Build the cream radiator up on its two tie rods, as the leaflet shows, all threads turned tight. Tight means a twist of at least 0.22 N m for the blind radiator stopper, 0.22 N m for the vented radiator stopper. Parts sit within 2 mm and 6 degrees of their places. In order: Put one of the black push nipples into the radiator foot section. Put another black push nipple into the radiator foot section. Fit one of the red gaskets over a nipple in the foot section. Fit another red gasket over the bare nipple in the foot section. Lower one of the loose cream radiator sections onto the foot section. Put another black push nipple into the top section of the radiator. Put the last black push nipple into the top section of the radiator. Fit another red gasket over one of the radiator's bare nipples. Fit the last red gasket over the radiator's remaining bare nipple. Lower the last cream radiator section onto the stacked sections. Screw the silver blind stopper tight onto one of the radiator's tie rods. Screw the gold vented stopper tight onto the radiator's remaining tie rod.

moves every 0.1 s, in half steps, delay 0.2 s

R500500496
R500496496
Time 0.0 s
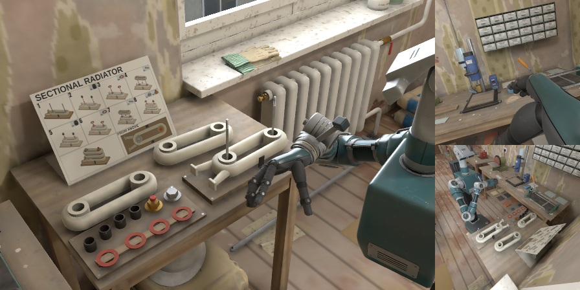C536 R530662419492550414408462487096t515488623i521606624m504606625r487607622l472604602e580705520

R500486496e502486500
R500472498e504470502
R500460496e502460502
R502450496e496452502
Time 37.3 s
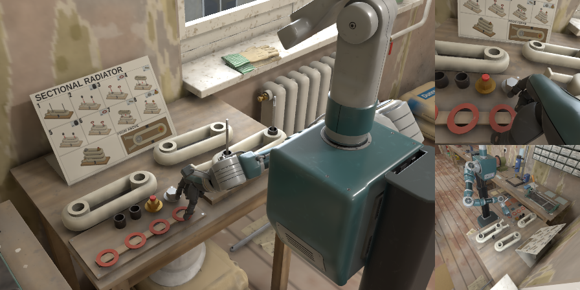C536 R472727488458590485467500594046t515505625i515588626m507543574r490540566l479539560e578675501

R500512500
R500510502
R498510500
R500512498
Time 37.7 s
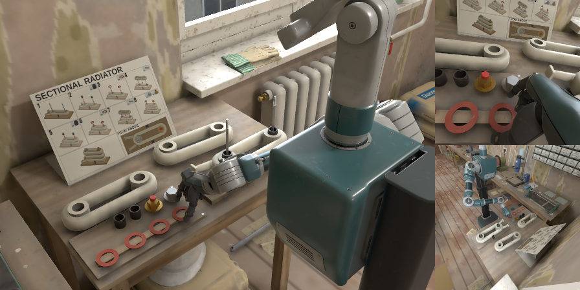C536 R472730489458590485467500594046t515505625i515588626m507543574r490540566l479539560e578676500

R500512498
R500510498
R500510498
R500512498
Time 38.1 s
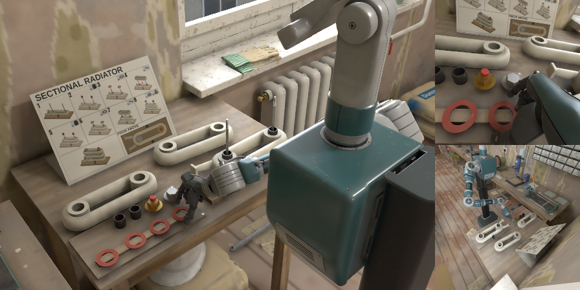C536 R472732489458590485467500594046t515505625i515588626m507543574r490540566l479539560e578677500

R500512498e496498500
R500508498
R500498498
hold
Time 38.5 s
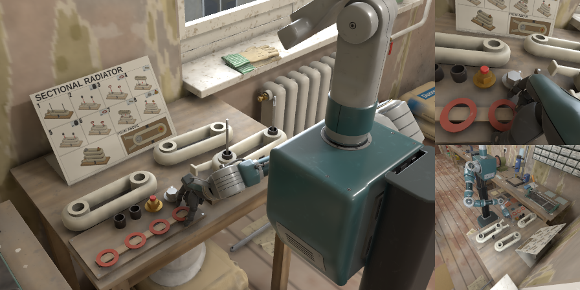C536 R472734489458589485467500594046t515505625i515588626m507543574r490540566l479539560e578677499

hold
hold
hold
hold
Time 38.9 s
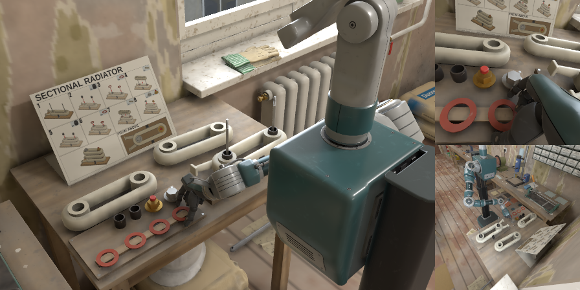C536 R472734489458590485467500594046t515505625i515589626m507543574r490540566l479539560e578677499

Rt500504500i500497500e502506496
hold
Rt500504500i500497500
Rt500498500i500496500
Rt500497500
Ri500496500
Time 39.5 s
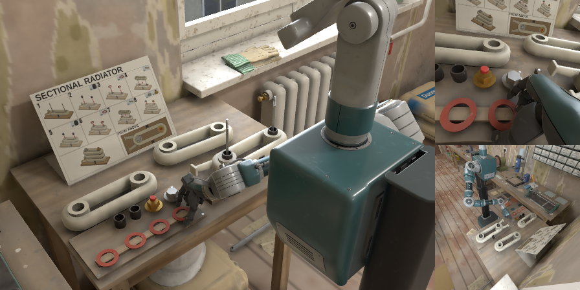C536 R472734489458590485467500594041t515508625i515585626m507543574r490540566l479539560e578678499

Ri500496500
Ri500496500
Ri500495500
Ri500495500
Ri500494500
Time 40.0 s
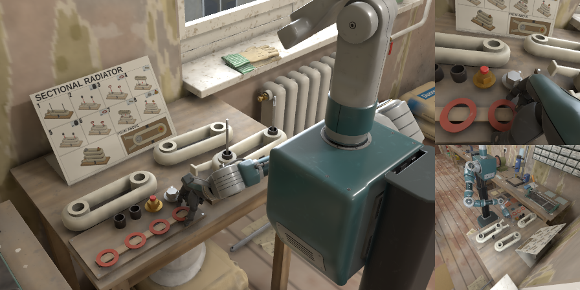C536 R472734489458590485467500594041t515505625i515580626m507543574r490540566l479539560e578678499

Ri500494500
Ri500494500
Ri500496500
Rt500505500i500495499m500500499r500500499l500500499
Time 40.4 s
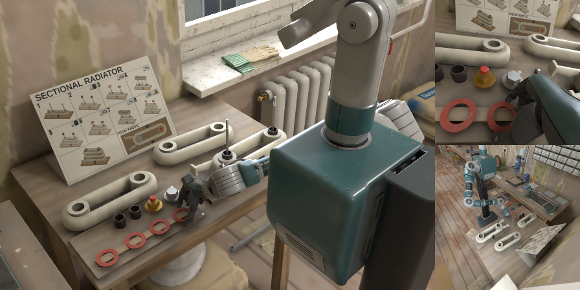C536 R472734489458590485467500594039t515504625i515574626m507543574r490540566l479539560e578678499

Rt500508500i501494498m500500497r500500497l501500498
R500494498t500509500i501493499l501500497
R500478498m500500497r500500497
R504458504t500507500m500500497r500500497l500500497
R511438513m500500497r500500497l500501498
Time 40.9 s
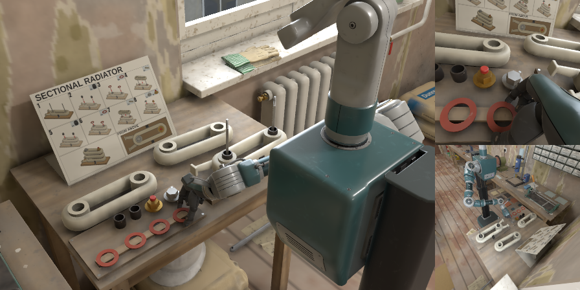C536 R472734489458590485467500594037t515505624i515572625m507543572r490540564l479539558e578678499

R520424526500504500500e522460528
R533420542500508498500m500500497r500501498l500501499e534452531
R542422555500508498500e544448527
R546424559500508500500e553448522
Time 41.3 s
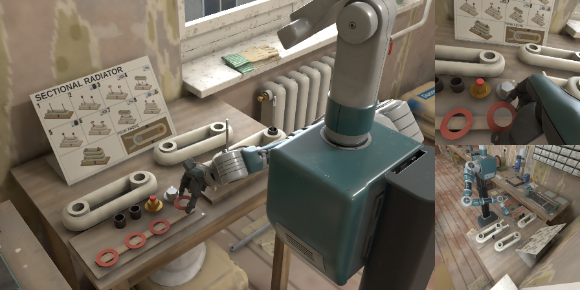C536 R474722492458590486468500595037t515505624i515572626m507543569r490540561l479540555e581672503

R548426560500510500500e553448518
R546426559500510500500e553448516
R546426561500508500500
R546426561502508500500
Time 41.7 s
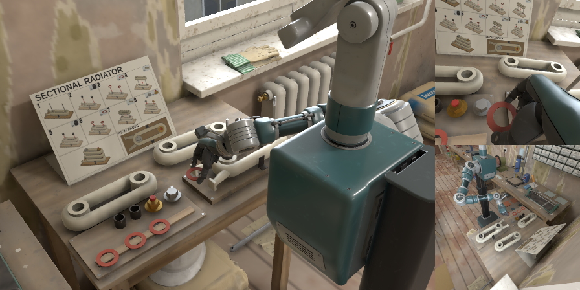C536 R483706505457590488474500597037t515505624i515572626m507543566r490541560l479540554e591662508

R548426562502510500500
R548428562500510500500
R548434562500508500500
R546450559500508500500
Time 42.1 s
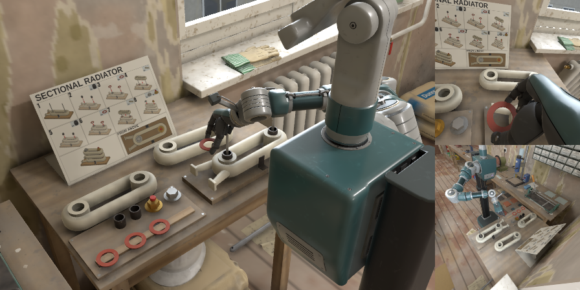C536 R493691519457590492481500598037t515505624i515572626m507543566r490541560l479540554e602651509

R542468553500508500500e539468493
R533484540
R520494526
R507500511500502498500
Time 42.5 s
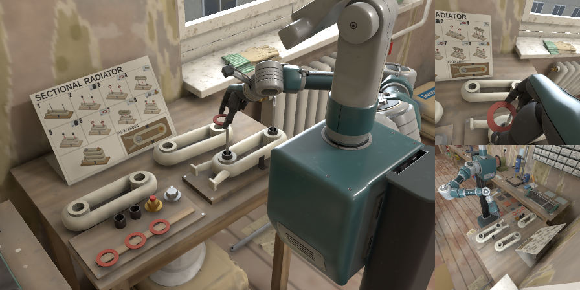C536 R503680532456590494487500599037t515505624i515572626m507543566r490541560l479540554e611644508

hold
hold
R500498496
hold
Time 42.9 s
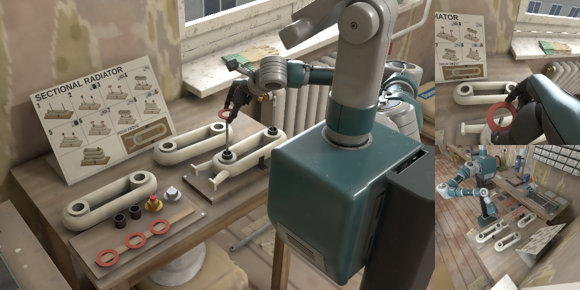C536 R505679536457590494488500599037t515505624i515572626m507543566r490541560l479540554e613642508

hold
R500500496
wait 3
R498512500
R498528504
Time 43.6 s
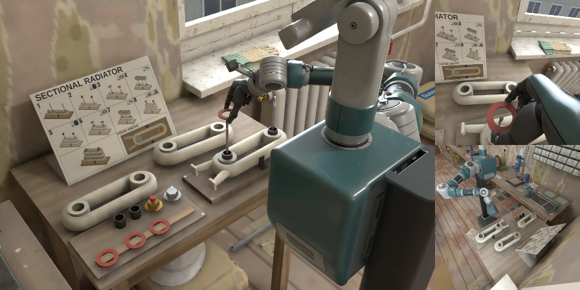C536 R505679536457590495488500599037t515505624i515572626m507543566r490541560l479540554e613642508

R500550504
R500568500
R500586498
R498594496t501507500m500501500r499501499
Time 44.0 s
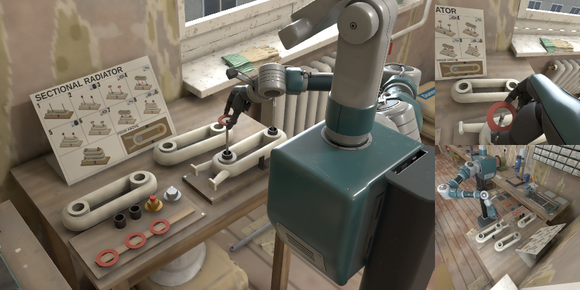C536 R505687537457590494488501599037t515505624i515572626m507543566r490541560l479540554e613644507

R500588496
R500574496e496522494
R500558498
R500542498
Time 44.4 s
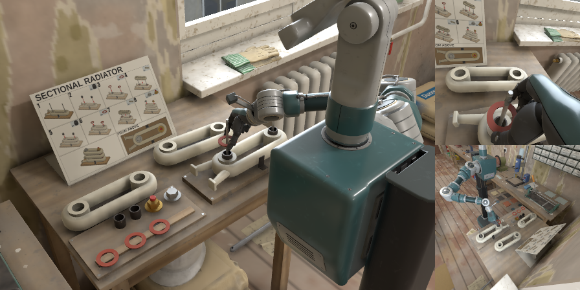C536 R505706537457590494488501599038t516505624i515572626m507544566r490541559l478540554e612652506

R500522496
hold
hold
R498500498
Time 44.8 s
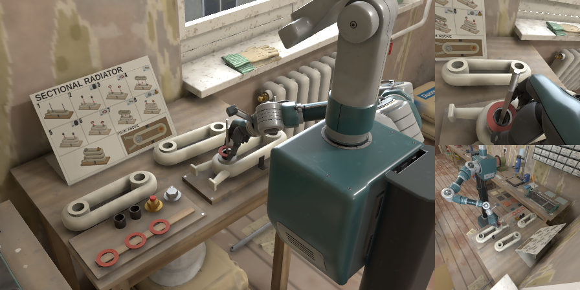C536 R505714537457590494488500599038t516505624i515572626m507544566r490542559l478540554e611655505

R498502500
R498506500
R498508498
R500508496
R500506498
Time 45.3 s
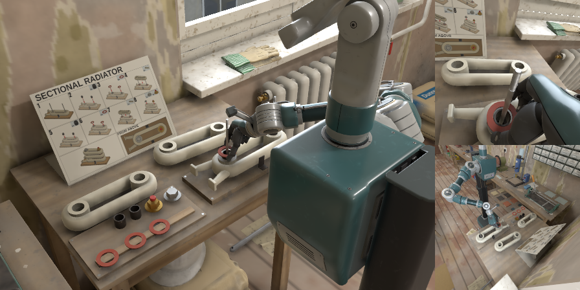C536 R505715537457590494488500599038t516505624i515572626m507544566r490542559l478540554e610655505

R500506498
R498508498
R498508496
R500506496
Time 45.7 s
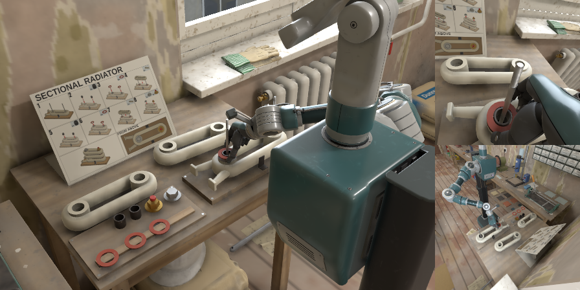C536 R505716537457590494488500599038t516505624i515572626m507544566r490542559l478540554e610656505

R500504498
hold
hold
R500498496
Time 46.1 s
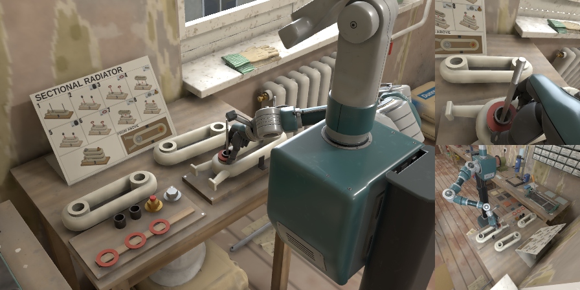C536 R505718537457590495488500599038t516506624i515572626m507544566r490542559l478540554e610657505

Rt500505500i500494499
Rt500502500i500498500
Rt500499500i500501500
R500496498t500499500i500501500
R500492498t500498500i500502500
R498482498t500497500i500502500
R498466496t500495500i500507500m500500501r500500501l500500501
R500440496t500494500i500514499m500499504r500498503l500500502
